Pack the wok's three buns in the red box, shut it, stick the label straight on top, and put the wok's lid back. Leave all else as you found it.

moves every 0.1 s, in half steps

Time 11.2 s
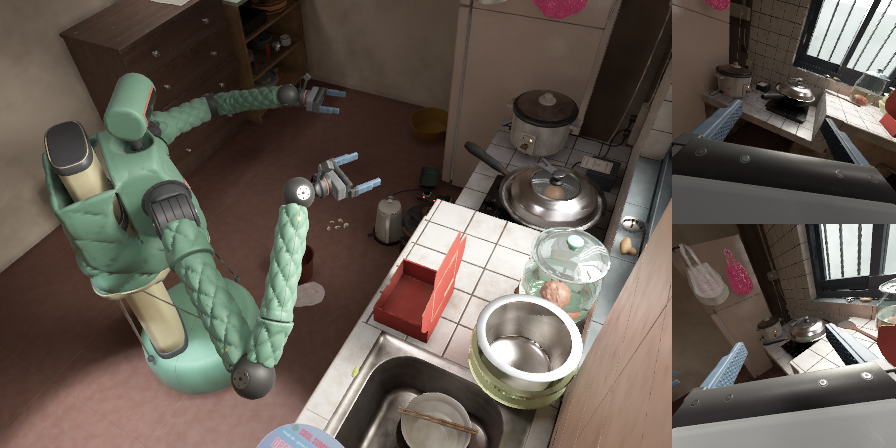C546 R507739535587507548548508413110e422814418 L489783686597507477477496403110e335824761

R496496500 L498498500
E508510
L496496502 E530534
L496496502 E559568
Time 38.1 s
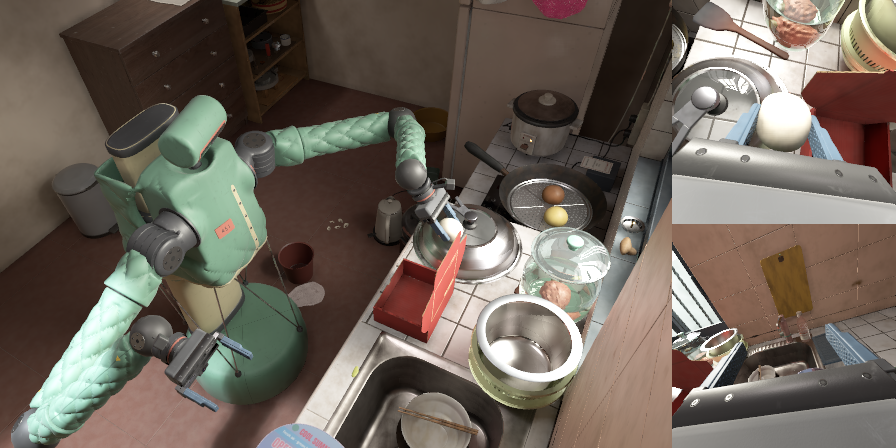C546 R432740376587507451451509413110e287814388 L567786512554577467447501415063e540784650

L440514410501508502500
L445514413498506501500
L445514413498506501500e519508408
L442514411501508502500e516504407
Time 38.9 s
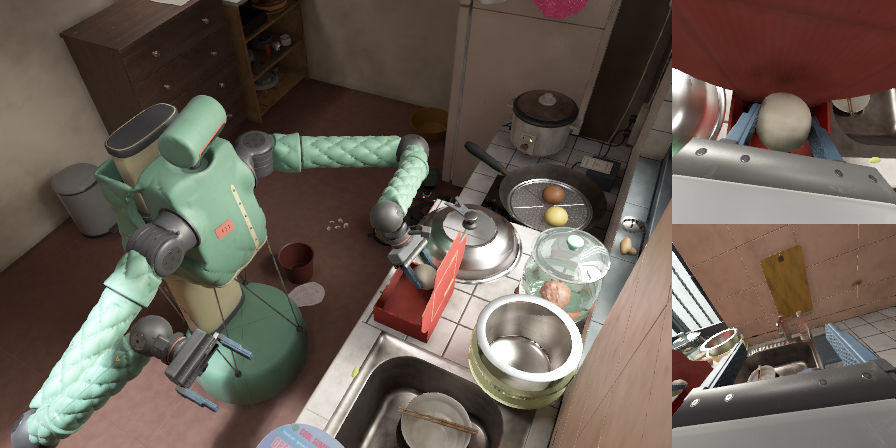C546 R432740376587507451451509413110e287814388 L543793474549579463438500421063e547787613

L486500483498502501500
hold
hold
hold
hold
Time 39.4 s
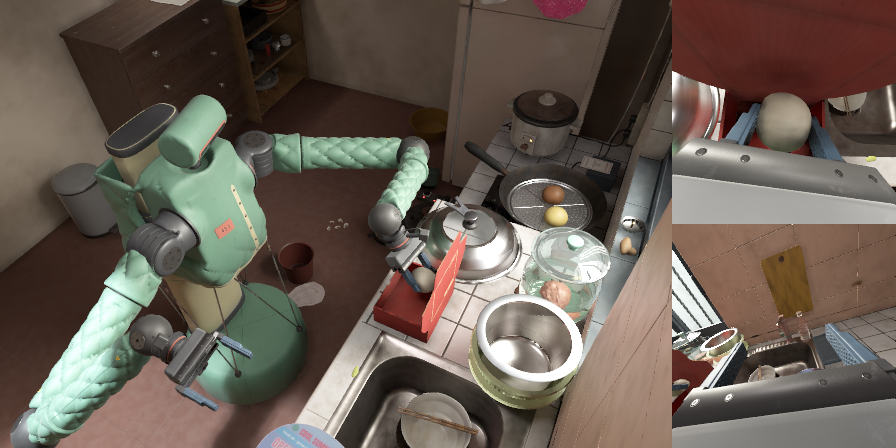C546 R432739376587507451451508413110e287814388 L542793473548579462438500422063e547788610

hold
L499496504
L500498506
hold
hold
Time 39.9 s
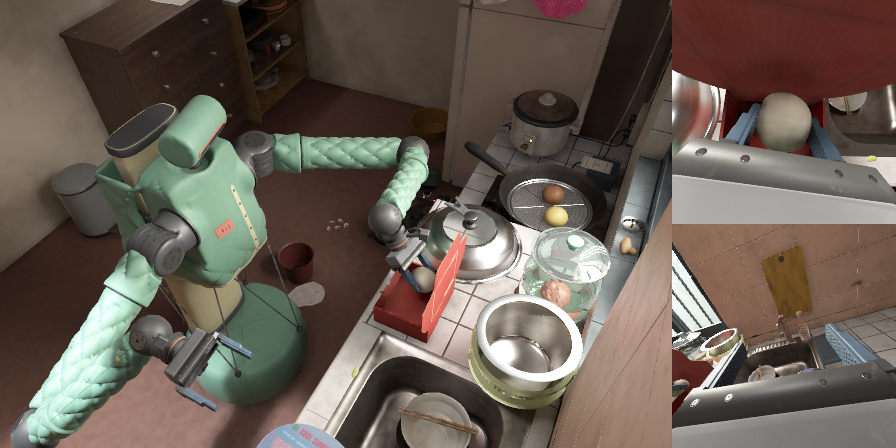C546 R432739376587507451451508413110e287814388 L542794473548579462438500422063e547788610

L499496503
hold
L501502502
L504516501
L510536497
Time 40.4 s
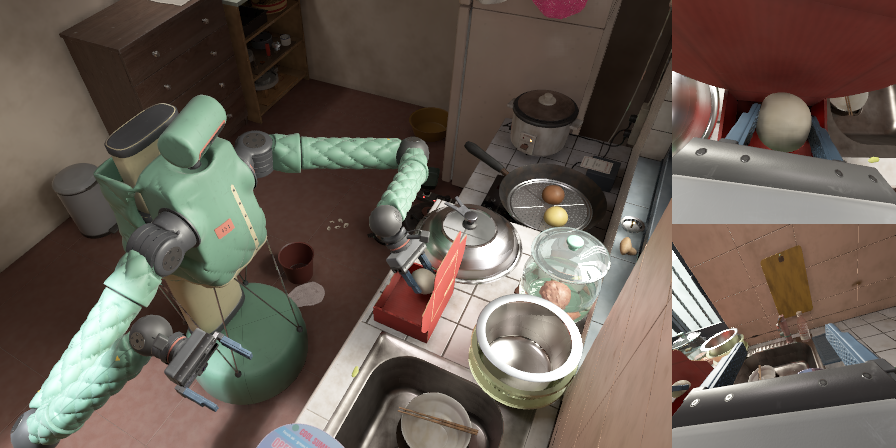C546 R432739376587507451451509413110e287814388 L543796473548579462438500422063e547789611

L515556495
L515568495
L513568496e496532499
L510566497
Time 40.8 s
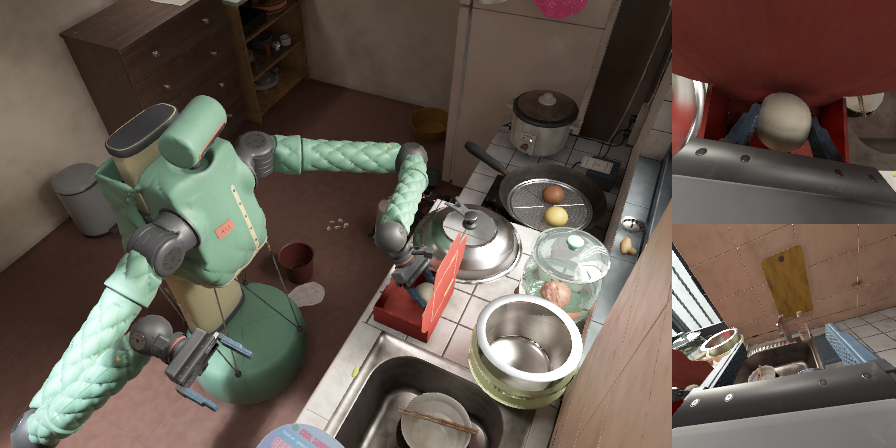C546 R432740376587507451451508413110e287814388 L546811471548579462438500422063e546795612

L506562500499500498500
L503556501
L503542501
L503530501
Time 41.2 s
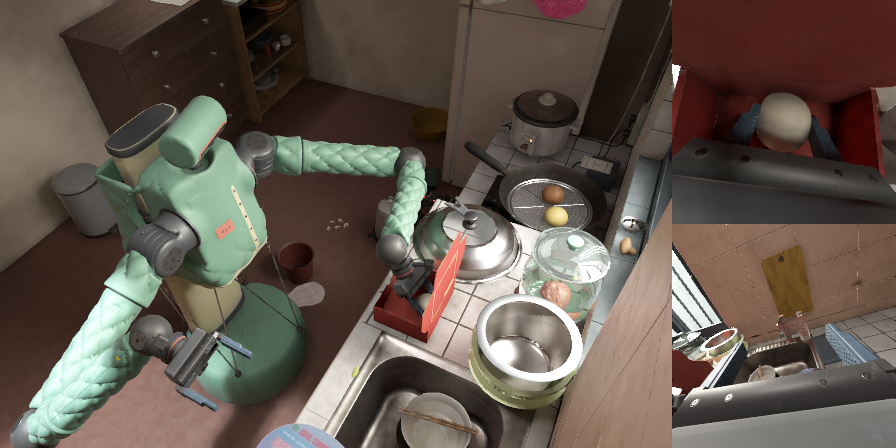C546 R432739376587507451451508413110e287814388 L547823471548579462438500422063e545802613

L503524501
L501514502500500500515
L501506502
hold
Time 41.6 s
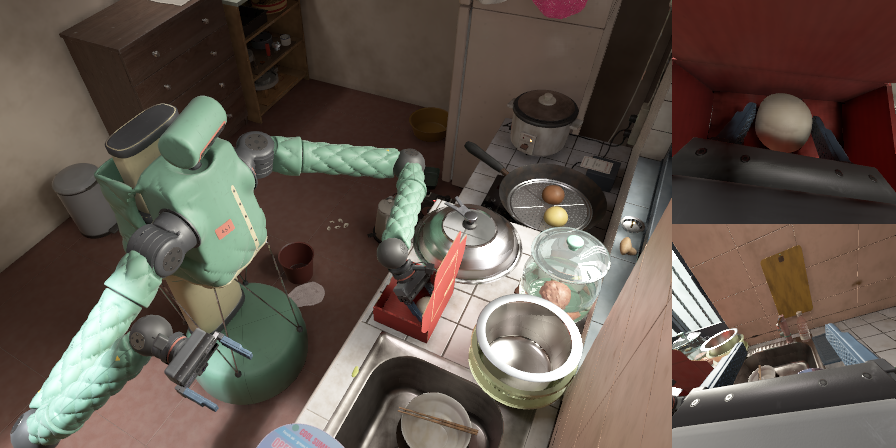C546 R432739376587507451451508413110e287814388 L548826471548579462438500422078e545804614

hold
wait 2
L499480503
L499460503
L499434503
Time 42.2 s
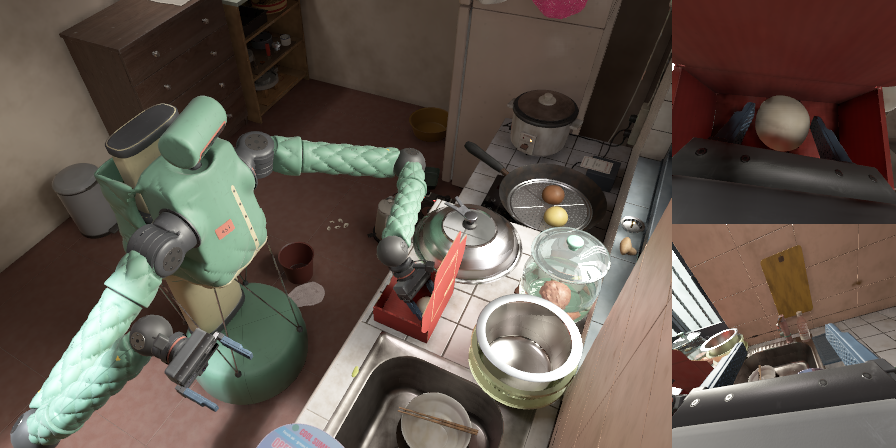C546 R432739376587507451451508413110e287814388 L548822471548579462438500422078e545802613

L499412503e508458487
L502398506e508448487
L506394511e508450491
L514402531e505454509
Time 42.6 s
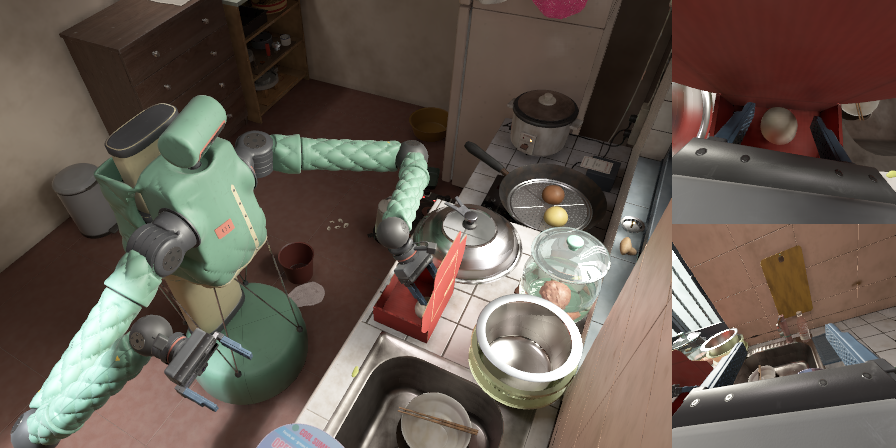C546 R432739376587507451451509413110e287814388 L548802471549579462438500422078e547791612

L523418553
L536440574501502502500
L542466585
L547480594500502500500
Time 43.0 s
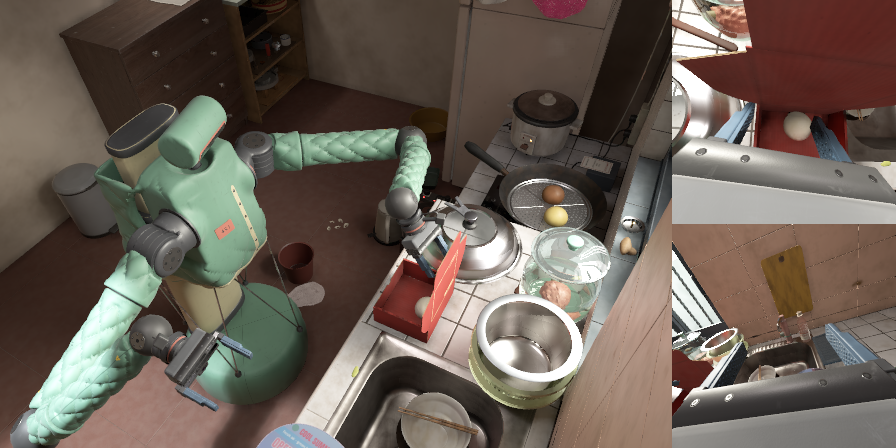C546 R432739377587507451451508413110e287814388 L555789486548579462437500422078e546786625

L548486596500502500500
L547488594501502502500
L547488594501502502500e476494590
L549488595500502500500
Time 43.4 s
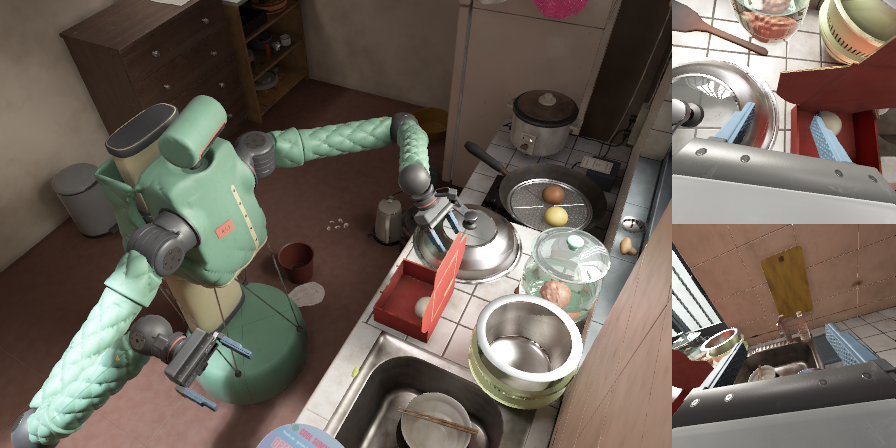C546 R432739376587507451451509413110e287814388 L566787506546580461436500423078e541785646

L551490595500502500500
L555494592503502501500
L558492589
L564494587500502500500
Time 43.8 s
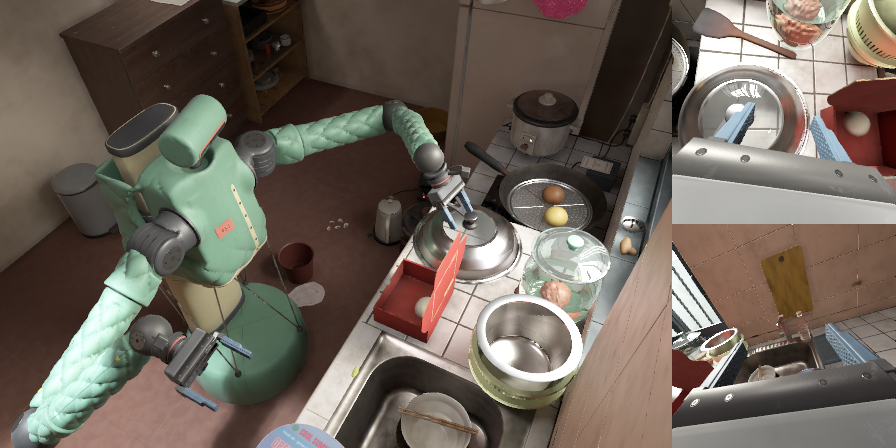C546 R432739376587507451451508413110e287814388 L576785523545580461435500424078e534784664

L564500582500504500528
L572502582e473496548
L575502577500502500500e476494543
L578504572500502500500
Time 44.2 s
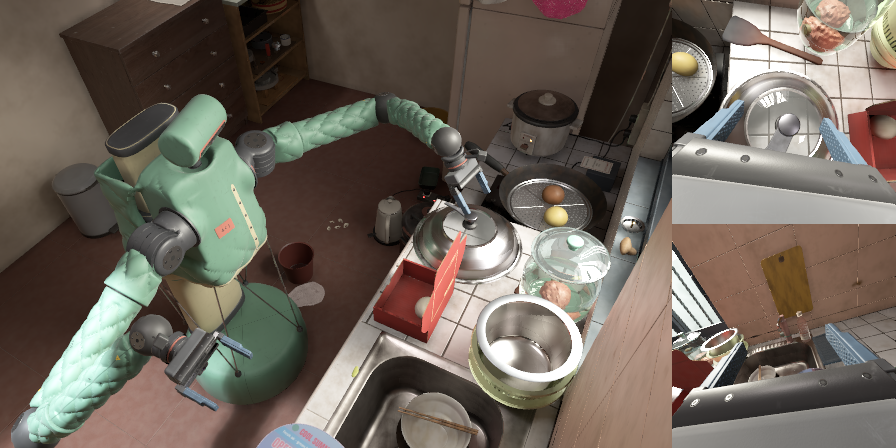C546 R432739377587507451451508413110e287814388 L591786540544580460433500426106e528783676

L580506567
L583508564501502502500
L584512559
L587514556502502499500
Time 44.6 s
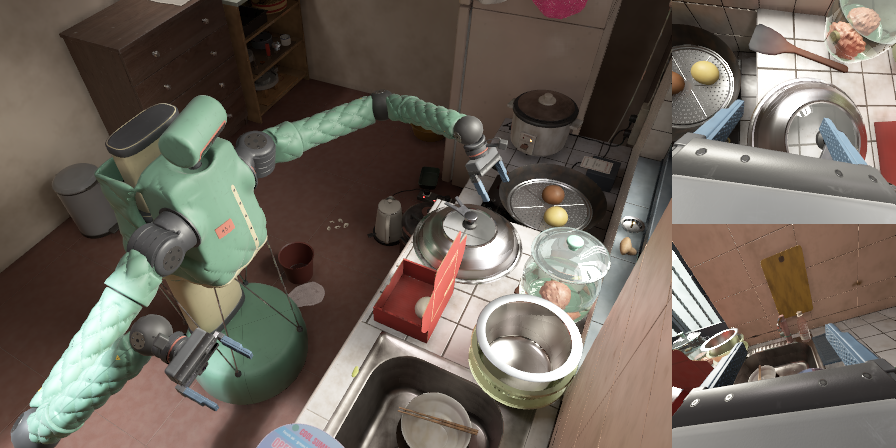C546 R432739377587507451451508413110e287814388 L611788556543581460432499427106e525784680

L590516553
L589516547
L592516546500502500500
L592516546e519504469
